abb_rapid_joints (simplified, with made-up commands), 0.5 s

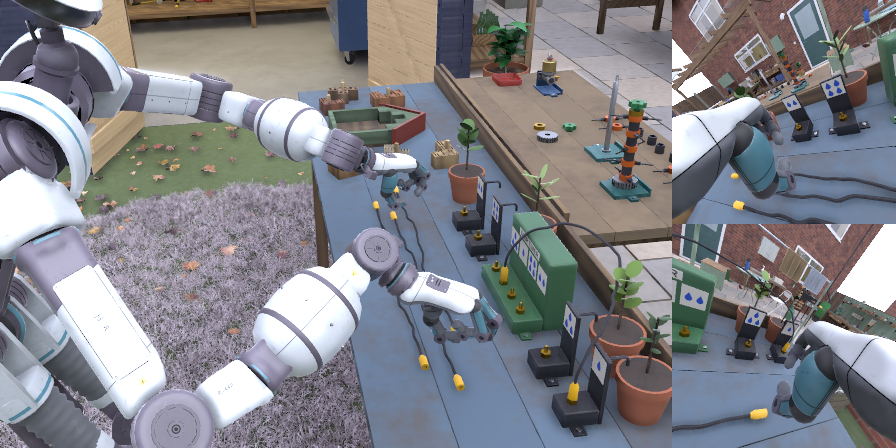R joints 51 33 -34 106 -3 -82 65, 799 -260 109, 30 -8 -95, 83 -48 30, 14, tips 25 34 133, 26 82 135, 9 55 93. L joints 76 54 -70 104 12 -72 87, 811 325 110, 31 9 -95, -85 -43 -32, 14, tips 24 -34 133, 26 -82 136, 8 -54 92. Torso joints 483. Base. Camera 468 -1301 954, 8 87 -48, 99 -11 -4
T_ROB_R: MoveAbsJ [51.4,33.4,-34.0,106.2,-3.1,-82.2,65.2], v10, fine, tool0;
T_ROB_R: g_MoveTo 14.3;
T_ROB_R: Set_thumb [24.6,33.9,133.0];
T_ROB_R: Set_index [25.9,82.5,135.2];
T_ROB_R: Set_middle [8.8,54.6,92.9];
T_ROB_L: MoveAbsJ [76.1,53.8,-70.1,104.3,12.1,-71.8,87.0], v10, fine, tool0;
T_ROB_L: g_MoveTo 14.0;
T_ROB_L: Set_thumb [24.3,-33.8,133.2];
T_ROB_L: Set_index [25.8,-82.0,135.5];
T_ROB_L: Set_middle [8.5,-54.5,92.3];
Set_torso [482.8];
Set_base [0.0,0.0,0.0];

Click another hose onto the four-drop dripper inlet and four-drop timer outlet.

T_ROB_R: MoveAbsJ [57.4,32.9,-42.6,107.7,-0.6,-92.6,51.3], v100, fine, tool0;
T_ROB_R: g_MoveTo 14.8;
T_ROB_R: Set_thumb [24.5,33.8,133.0];
T_ROB_R: Set_index [25.9,82.6,135.3];
T_ROB_R: Set_middle [8.8,54.7,92.4];
T_ROB_L: MoveAbsJ [81.1,59.8,-74.7,103.9,20.1,-69.8,64.9], v200, fine, tool0;
T_ROB_L: g_MoveTo 14.2;
T_ROB_L: Set_thumb [24.2,-33.8,133.2];
T_ROB_L: Set_index [25.7,-81.9,135.5];
T_ROB_L: Set_middle [8.5,-53.9,92.1];
Set_torso [483.7];
